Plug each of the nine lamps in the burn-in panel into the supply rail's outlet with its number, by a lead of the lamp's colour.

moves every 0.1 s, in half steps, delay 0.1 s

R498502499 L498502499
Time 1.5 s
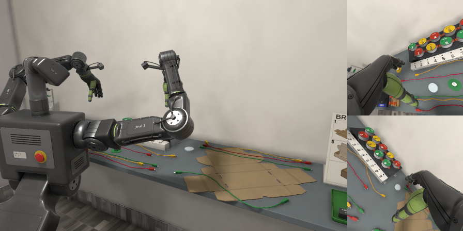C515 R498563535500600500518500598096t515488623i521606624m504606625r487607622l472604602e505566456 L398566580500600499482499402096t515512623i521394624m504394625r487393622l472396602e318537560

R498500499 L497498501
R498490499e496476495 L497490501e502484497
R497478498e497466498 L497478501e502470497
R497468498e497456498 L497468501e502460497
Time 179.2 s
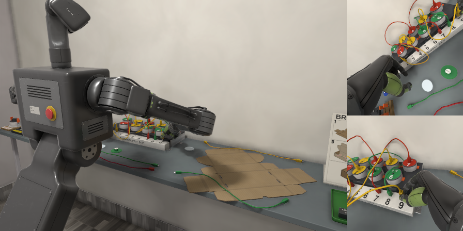C515 R486620579440572535549499587000t516540625i517560627m507545563r490543556l478542551e527569470 L402594578493600504451500413009t515470624i515436625m506456574r490460566l479461560e317559553

R504506498
R501506498
R498508499
R499510497
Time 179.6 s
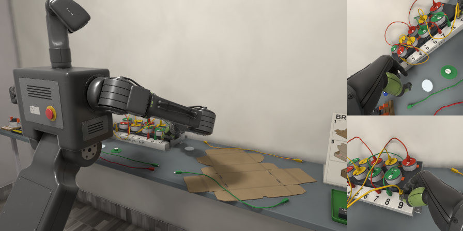C515 R486621579437569535549501587000t516540625i517560627m507545563r490543556l478542551e527569470 L402594578493600504451500413009t515470624i515436625m506456574r490460566l479461560e317559553

R501508498
hold
R499506497
hold
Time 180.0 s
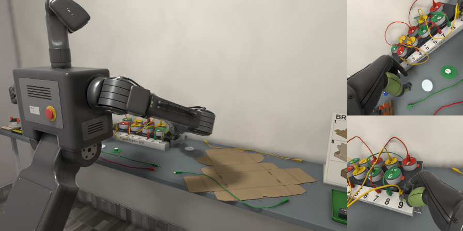C515 R486622579437569535549501587000t517540625i517560627m507545563r490543556l478542551e526569470 L402594578493600504451500413009t515470624i515436625m506456574r490460566l479461560e317559553

Rt504523490i503476490
R500508496506498499500t504528487i503471487
R501512494513496499500
R500518493513494499500
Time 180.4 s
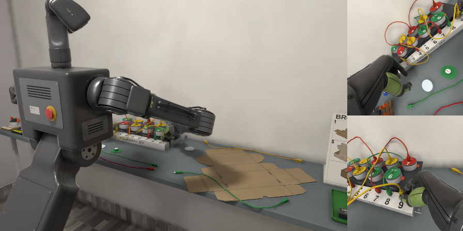C515 R486622579437569536549499587000t517540625i515560626m507545563r490543556l478542551e526570470 L402594578493600504451500413009t515470624i515436625m506456574r490460566l479461560e317559553

R497524493509492496500t502528487i505471487
R496530495509490494500
R493536496506490494500
R492534495500494496500
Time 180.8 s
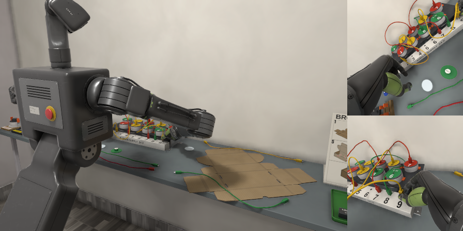C515 R486623579436566540543489589000t520541625i516560626m507545563r490543556l478542551e526571469 L402594578493600504451500413009t515470624i515436625m506456574r490460566l479461560e317559553

R490526496497498498500t497526488
R493516493489506503500
R494506494484512507500
R496506495488508504500
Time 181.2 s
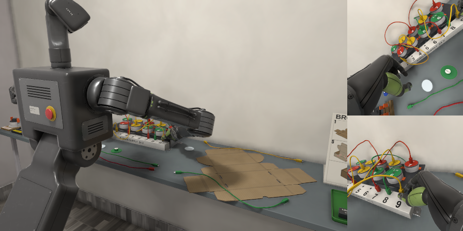C515 R487624579436566539543489589000t521542624i515561627m507545563r490543556l478542551e526571469 L402594578493600504451500413009t515470624i515436625m506456574r490460566l479461560e317559553

R496506495494502501500
hold
Rt500527487
hold
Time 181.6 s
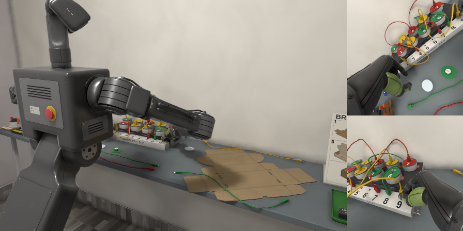C515 R487623579437567539547494588000t520541624i515561627m507545563r490543556l478542551e526572468 L402594578493600504451500413009t515470624i515436625m506456574r490460566l479461560e317559553

Rt500525489i506471488
R494508494t499522491i505474490
Rt499520492i504477491
R495508492500500500500t499518493i504478492
R495508492t499517493i504479492
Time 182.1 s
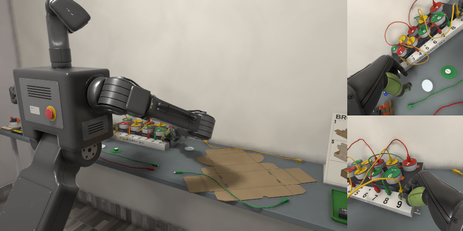C515 R486623579437567539547493588000t520542625i515562627m507545563r490543556l478542551e526572468 L402594578493600504451500413009t515470624i515436625m506456574r490460566l479461560e317559553

R495508492t499516494i503480493
hold
Rt500515494i503481493
Ri503481494
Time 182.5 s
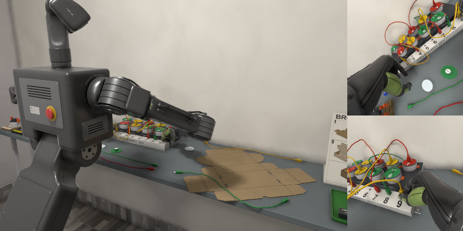C515 R486623579437567539547493588000t519541625i515562627m507545563r490543556l478542551e526573467 L402594578493600504451500413009t515470624i515436625m506456574r490460566l479461560e317559553

Rt500512495i502485495
R496504500500500500500t500505499i501494499
R498500503t500499500i500501500
R496498507t500497500i500503500
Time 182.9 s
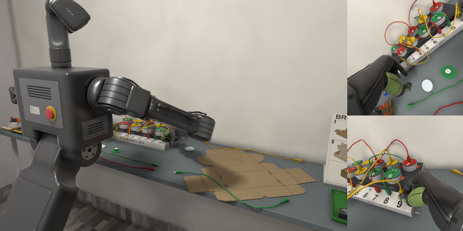C515 R486623579437566540547493588000t519540625i515562627m507545563r490543556l478542551e526573467 L402594578493600504451500413009t515470624i515436625m506456574r490460566l479461560e317559553

R494498510t500496500i499505500
R496490507496500502500t498490499i499507499m500501503r500498503l500499501
R499480502492500505500t497490499i500501499m500500505r500498506l501498505
R501480498492500505500t497493499m499499508r500499505l500498504e513458513
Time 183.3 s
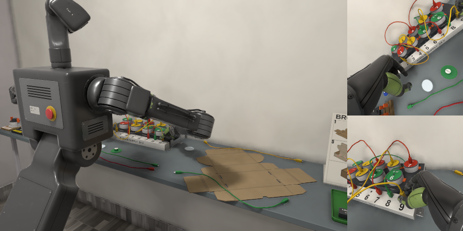C515 R485621581436567538547495588008t518533625i514568626m507545564r490541557l478541551e525572469 L402594578493600504451500413009t515470624i515436625m506456574r490460566l479461560e317559553

R501484498495500504500t498498500i501496500m499499505r500499503l501498506e511462512
R501492498496500502500t499501500i500497500r500500502
Rm500500502r500500502l501500504
Rt499501500m500500502r500500502l500500502
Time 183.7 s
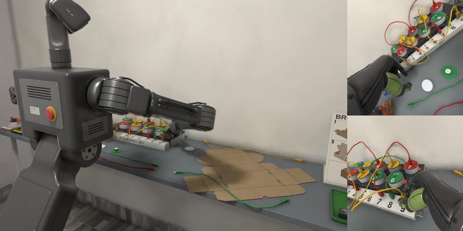C515 R486618581434567535547500588010t516529624i515565626m506544570r490540562l479539558e527565472 L402594578493600504451500413009t515470624i515436625m506456574r490460566l479461560e317559553

Rm500500502r500500502
Rt500504500i501494500m500500503r500500503l500500501
R497500501t500505500i501493500
R493500503i501493500
Rt500504500i501493500
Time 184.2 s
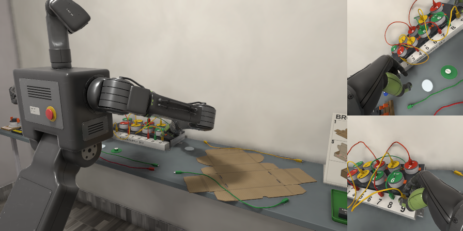C515 R485618581434567535547500588004t515532624i516560626m506544574r490540565l478539560e527565472 L402594578493600504451500413009t515470624i515436625m506456574r490460566l479461560e317559553

Rt500504500i501493500
R498500499t500504500i501494499
R499502497t500501500i500496499
R501504494t500508498i501491497m500500499r500500499l500500499
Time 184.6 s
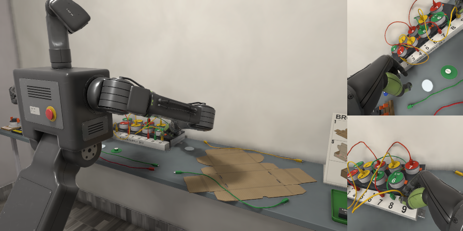C515 R485618581434567535547500588000t515535625i517553626m506544574r490540566l479539560e527566472 L402594578493600504451500413009t515470624i515436625m506456574r490460566l479461560e317559553

R504506490503498499500t501515495i502485494m500500497r500500497l501500497
R504512490507494497500t502520493i504481492
R504520493508492495500t502522492i504481491m500500497r500500497
R505526496509492494500m500500497r500500497l501500497
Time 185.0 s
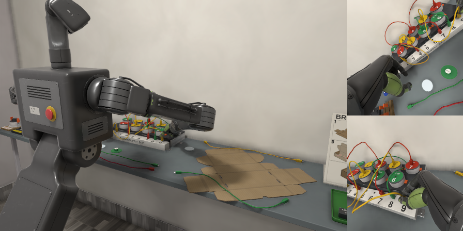C515 R485618580434566536545497589000t515534625i517549625m506544572r490540563l479539557e527565472 L402594578493600504451500413009t515470624i515436625m506456574r490460566l479461560e317559553

R503532495509492494500m500500497
R506532494503494495500m500500497r500500497
Rm500500497r500500497l500500498
hold
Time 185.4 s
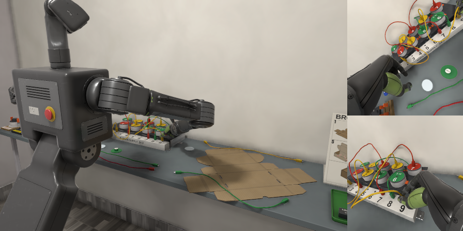C515 R485619580434565537540489591000t518534625i517550625m506544568r491540560l480539555e527562474 L402594578493600504451500413009t515470624i515436625m506456574r490460566l479461560e317559553

Rm500500497r499501497l500500498
Rt499524492i504480491m500500497l500501498
R503530495498500496500t499526491i504478490
R505534496498498496500t499526490m500501498r500501499
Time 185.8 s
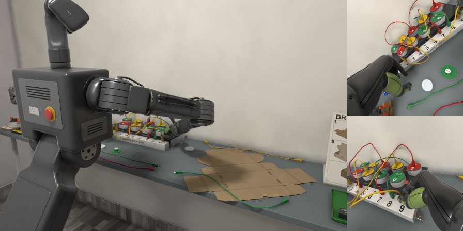C515 R485619580434565537540489591000t518534625i517550625m506544565r490541557l479540552e527561474 L402594578493600504451500413009t515470624i515436625m506456574r490460566l479461560e317559553

R508540495500494496500t499526490i504477489r500502499l500501499
R509546494503492492500i504477489
R504548493505492492500
R504554490505492492500
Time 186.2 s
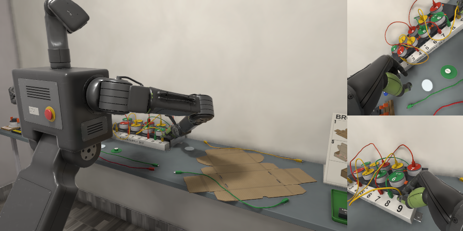C515 R486621581433565537536485592000t521535625i518550625m506545563r490542556l478541551e527558477 L402594578493600504451500413009t515470624i515436625m506456574r490460566l479461560e317559553

R504556490500494493500
hold
hold
R501554491
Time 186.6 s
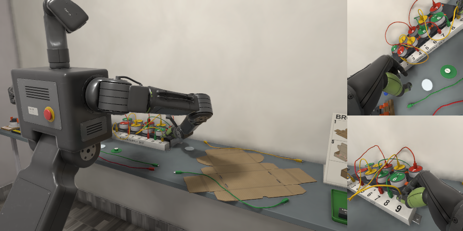C515 R487621581433564538532478592000t523536625i517550625m506545563r490543556l478541551e526558479 L402594577493600504451500413009t515470624i515436625m506456574r490460566l479461560e317559553

R500544493485506498500
R497532493477514502500
R493520493475516506500
R492508495477514507500
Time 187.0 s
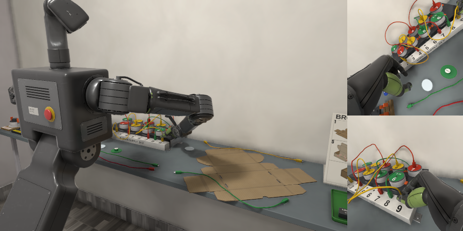C515 R486621581434565537537485592000t522535625i517550625m506545563r490543556l478541551e527559477 L402594578493600504451500413009t515470624i515436625m506456574r490460566l479461560e317559553

R494506494485510505500e496546472
hold
hold
hold
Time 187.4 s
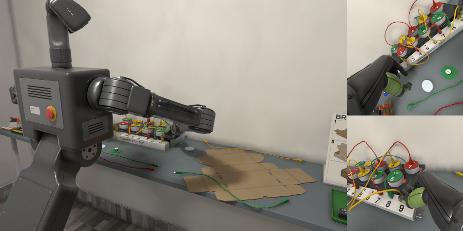C515 R486620581434566536544496589000t518536625i517551625m506545563r490543556l478541551e527568471 L402594578493600504451500413009t515470624i515436625m506456574r490460566l479461560e317559553

R498504496l500501500
R499500497500500500500t499520493i503482492m500500501r500500501l500500501
R501500498t498507497i501497498m500499505r500499504l501499505
R502498497t497496499i498512501m500497509r500498508l501497506
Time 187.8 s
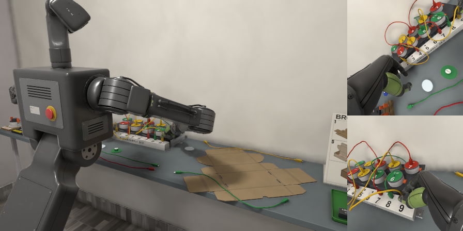C515 R486620581434566536544496589000t518536625i517551626m506545563r490543556l478542551e527568471 L402594578493600504451500413009t515470624i515436625m506456574r490460566l479461560e317559553

R509490494t497494499i498514500m500498508r500498505l501498506
R516478489t498493500i498512499m500500506r500500502l500499504
R516464482496500495500i499505499m500500502r500500502
R514450474493500489500t500498500m500501502l500500502
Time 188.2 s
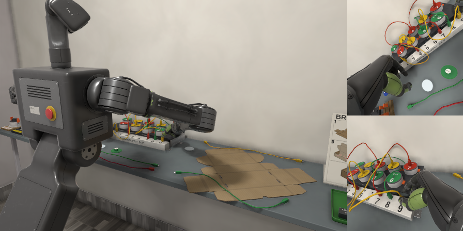C515 R488617580434566536545496589007t515531624i516563626m506543572r490541563l479539558e528565470 L402594578493600504451500413009t515470624i515436625m506456574r490460566l479461560e317559553

R514430466488502481500i500499500 L498502499
R513422456484502476500t500501500r500500502e527438472
R514428447484502473500e526430469
R517442435482502472500
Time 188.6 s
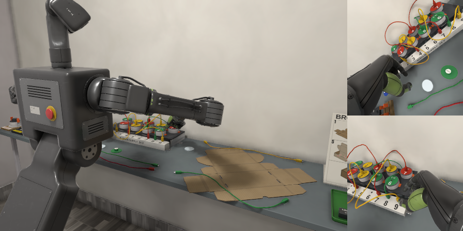C515 R492603573445577531546497589009t515529624i515564625m506544574r490541565l478539560e533557463 L402594578493600504451500413009t515470624i515436625m506456574r490460566l479461560e316559553

R521460426482500472500
R523478418482500472500
R526490413482502472500
R529498409482502472500
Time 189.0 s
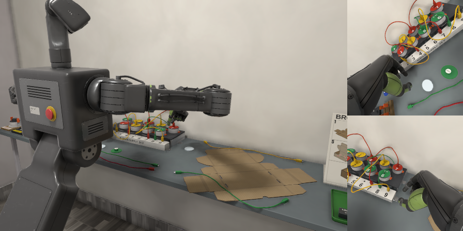C515 R498594557463591522547498588008t515530624i515564625m506544574r490541566l478539560e537547454 L402594578493600504451500413009t515470624i515436625m506456574r490460566l479461560e316559553

R530504408481502474500 L498502499501500503500
R529506409481500474500e506474445
R529508409482500472500e502476447 L500502500500500500500
R527508411482502472500
